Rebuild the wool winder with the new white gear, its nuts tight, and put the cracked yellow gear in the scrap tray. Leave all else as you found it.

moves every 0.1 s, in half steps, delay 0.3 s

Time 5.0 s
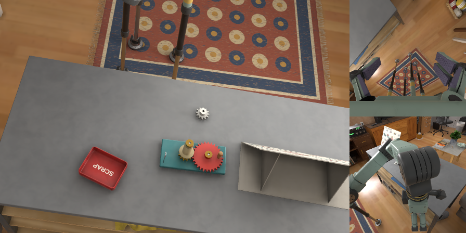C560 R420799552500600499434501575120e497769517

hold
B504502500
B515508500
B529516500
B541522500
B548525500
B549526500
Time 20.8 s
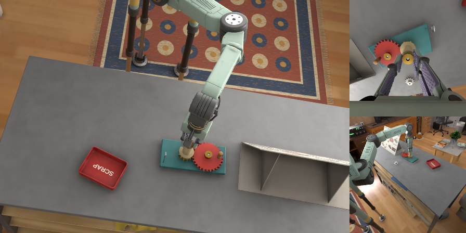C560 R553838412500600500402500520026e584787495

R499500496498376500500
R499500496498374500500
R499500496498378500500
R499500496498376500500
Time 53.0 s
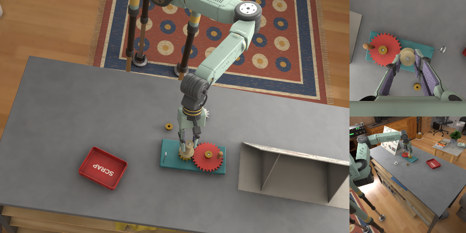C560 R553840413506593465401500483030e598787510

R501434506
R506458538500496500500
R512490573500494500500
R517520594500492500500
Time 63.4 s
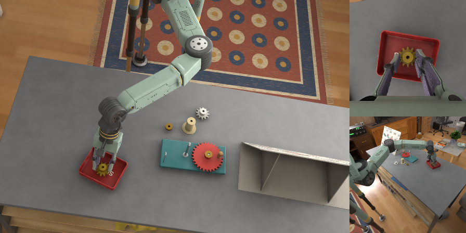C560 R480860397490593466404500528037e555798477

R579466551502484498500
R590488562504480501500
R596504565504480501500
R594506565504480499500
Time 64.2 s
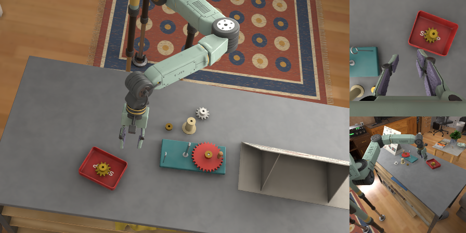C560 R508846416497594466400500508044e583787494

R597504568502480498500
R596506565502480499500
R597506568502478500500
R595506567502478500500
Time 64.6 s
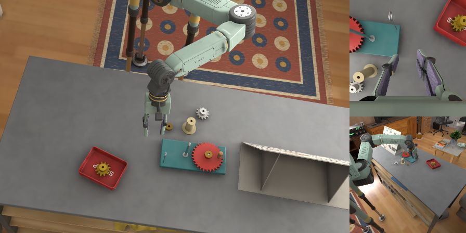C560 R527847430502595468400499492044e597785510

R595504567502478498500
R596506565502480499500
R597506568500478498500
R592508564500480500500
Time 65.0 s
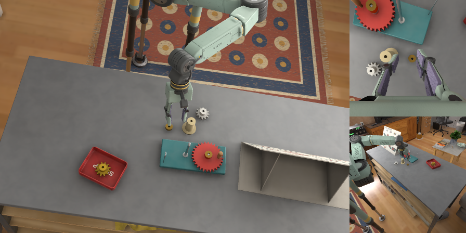C560 R547847443506595468403499478044e608785529

R571522549500484500500
R548536532500490500500e512524546
R523530516502494499500e508518518
hold
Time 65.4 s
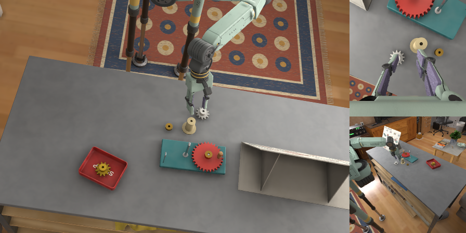C560 R567849457511594469407499464044e614786550

hold
hold
R497518495500502500500
R495536493
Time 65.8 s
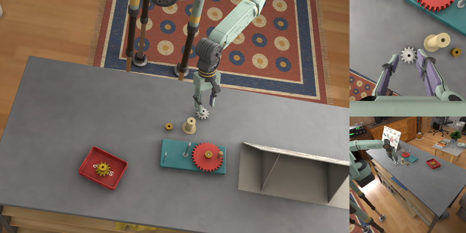C560 R571853460513595470408500460044e615788552

R495538495
R498528500
R500516502
R500504500
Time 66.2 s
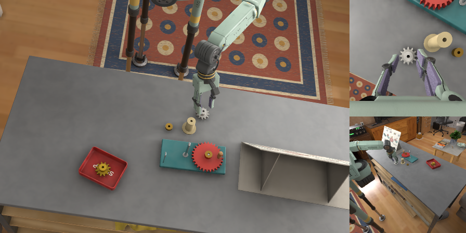C560 R571858459513595471408500461044e615791550

hold
R500500500500500500472
R500500500
hold
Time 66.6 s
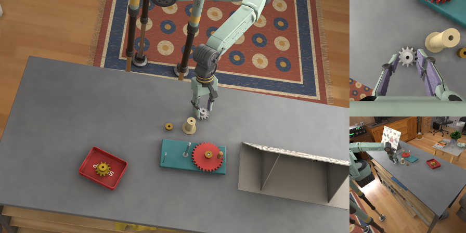C560 R570861459513595470408500461044e615792550

hold
hold
hold
hold
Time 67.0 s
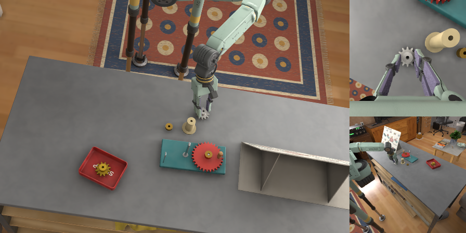C560 R570861459513595470408500461025e615792550

hold
hold
R500500500500500500490
hold
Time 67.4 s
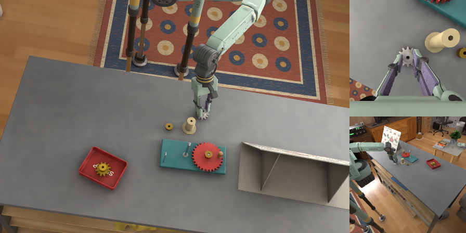C560 R570861459513595470408500461024e615792550

hold
hold
hold
R499470496
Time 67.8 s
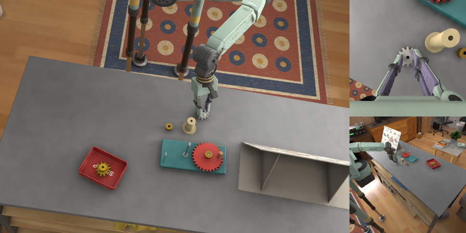C560 R570861459513595470408500461024e615792550

R496440489500502500500
R490426473500504500500
R482428453500508500500
R474436433500510500500
R471446421500512500500
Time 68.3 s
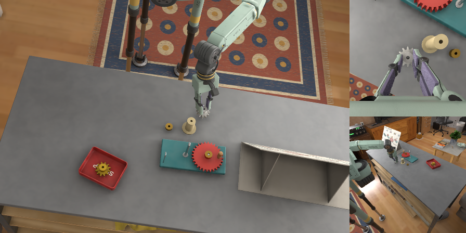C560 R570851456512595470407500462024e614787549

R468452417500512500500
R468454417500512500500
R466454414498514500500
R468454417498514500500
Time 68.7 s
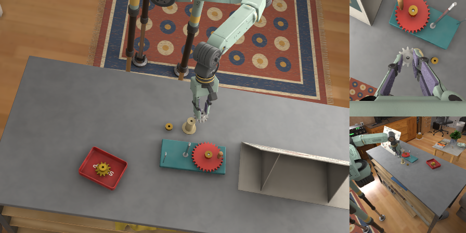C560 R564839441509595470405500470024e609783534

R468454415498512500500
R469460419498512500500
R476486437498510500500
R485510458498506500500
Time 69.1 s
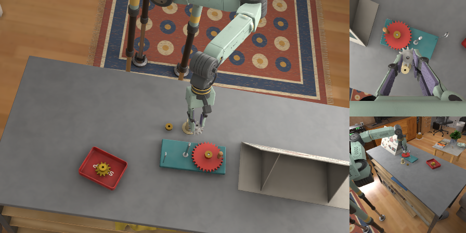C560 R557829423506595470402500479024e600780518

R493516478
hold
hold
hold
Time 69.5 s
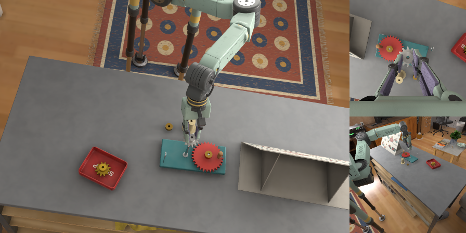C560 R553829413505595469401500484024e595781509

R500510500
R500520502
R500528502
R500532500
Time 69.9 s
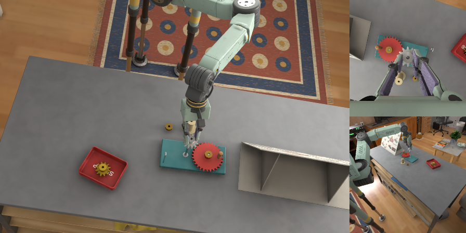C560 R553829413505595469401500484024e595782509

R500548500
R500560500
R500564500
R500566500
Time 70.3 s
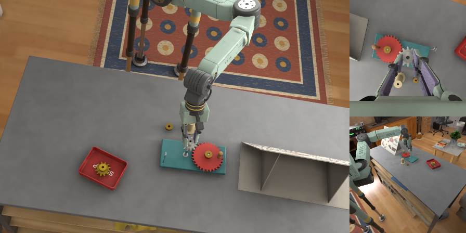C560 R553837413505595469401500484024e596785509

R500560500
R500550500
R500538500
R500528500
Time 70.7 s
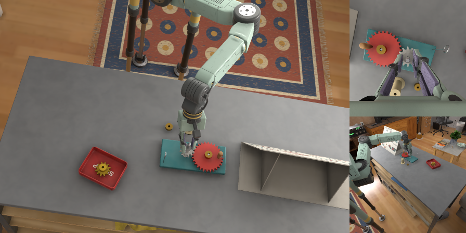C560 R553850413505595469401500484024e598791509

R500514500
R500504500
hold
hold
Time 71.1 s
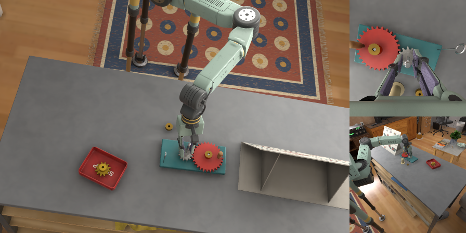C560 R553856413505595469401500484024e598793508

R500502500500500500513
hold
hold
hold
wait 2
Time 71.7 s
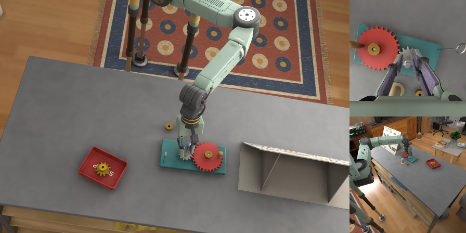C560 R553856413505595468401500484031e598794508

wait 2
R500474500500500500509
R500448500
R500430500
R500428500
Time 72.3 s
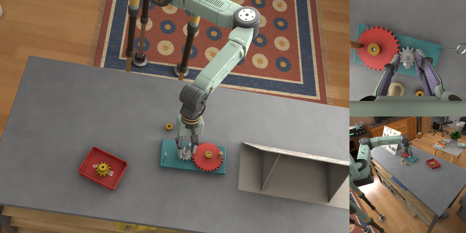C560 R553856413505595469401500484037e598793508

R500426500
R501430504
R503444521
R507466543500496500500
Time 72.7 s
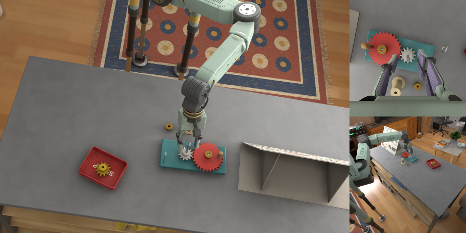C560 R553842413505595468401500484046e597786509

R511506568498494500500
R513538585498492500500e544512566
R515554594500492500500
R514554589500492500500
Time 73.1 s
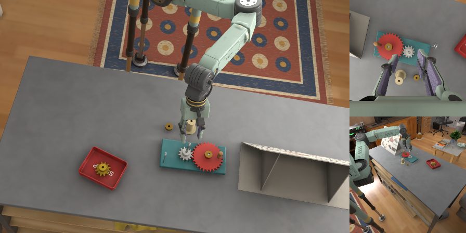C560 R553832419505595468402500483046e600781517

R510544572500494500500
R507532551502496500500
R504516526502498500500
hold
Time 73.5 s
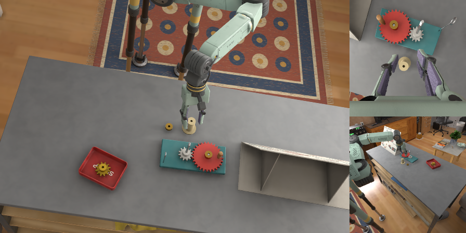C560 R557842438508594467403500477046e608785531

hold
hold
R498528500
R498556500
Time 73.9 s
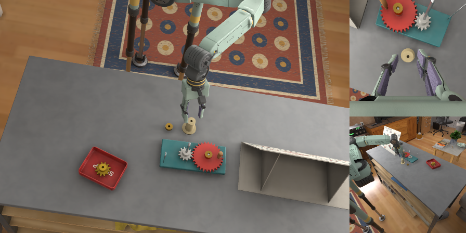C560 R557845443508594467403500476046e609785533

R498560500
R500546500
R500524500
hold
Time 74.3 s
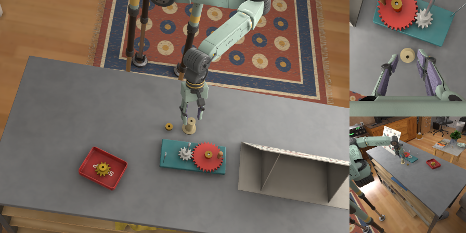C560 R557852443508594468403500476046e610789532

hold
R500498500500500500476
hold
R500500500
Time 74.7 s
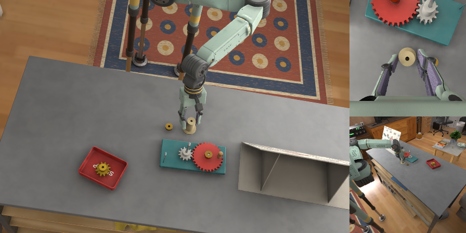C560 R557857443508594468403500476046e610790531

hold
hold
hold
hold
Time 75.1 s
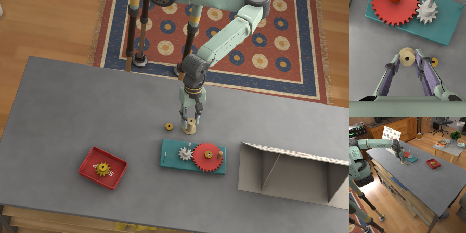C560 R557857443508594467403500476030e610790531

hold
hold
hold
R500466498500500500490
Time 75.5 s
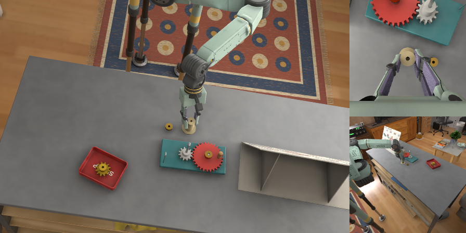C560 R557857443508594467403500476030e610790531

R500428492
R497406477
R492408461502502500500
R490412438500504500500
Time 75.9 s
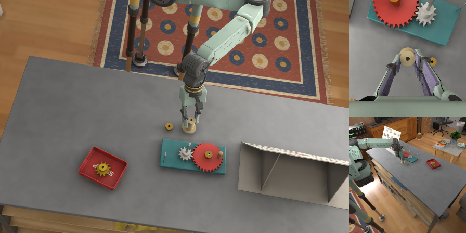C560 R557849442508594467403500476030e609787532

R487420421500506500500
R486430411499508498500
R487440407498508498500
R487468421498506500500
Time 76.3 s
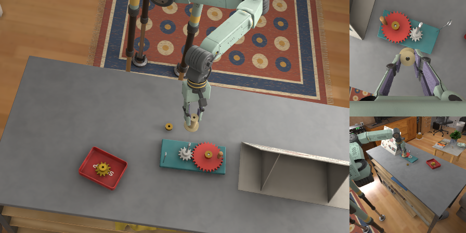C560 R555831430507595468402500479030e603780523

R493498443498504500500
R497510469
hold
R500502500
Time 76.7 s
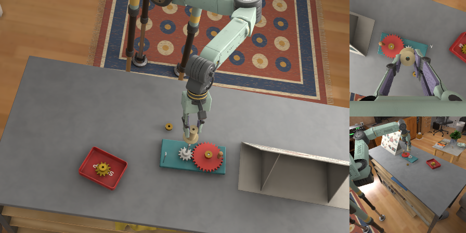C560 R552824414506595468401500483030e595779511

hold
hold
hold
R500510502
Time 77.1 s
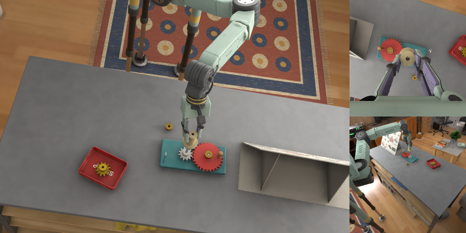C560 R552825413506594467401500483030e595779510

R502518502
R502524500
R500528498
R500542500
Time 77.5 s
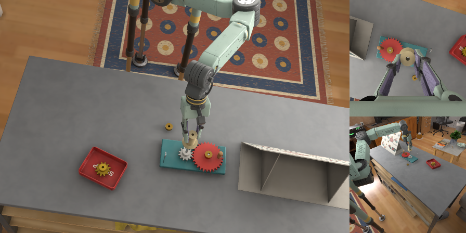C560 R552827413506594467401500483030e595780510

R500554500
R500560500
R500560500
R500546502
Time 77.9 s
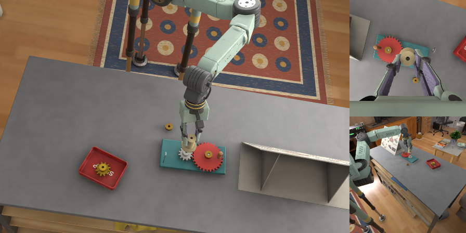C560 R553835413506594467401501483030e596783510

R500532500
R500514500
hold
hold
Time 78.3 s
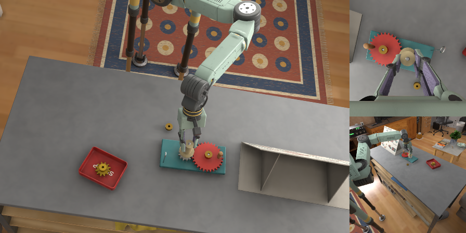C560 R553845413506594467401500483030e598788509

R500502500500500500512
hold
hold
hold
